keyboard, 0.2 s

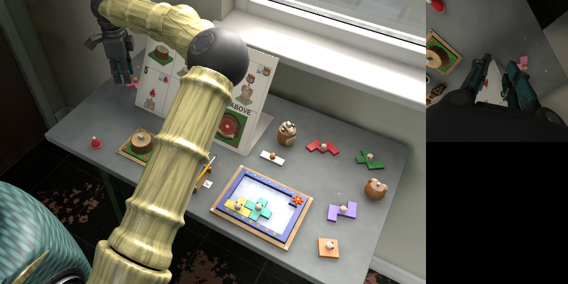R -278 800 957, 1 100 -1, -1 1 100, 34. Base. Camera 1709, 0 76 65, 100 0 0

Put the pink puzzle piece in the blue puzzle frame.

> a23 f1 w47 q6
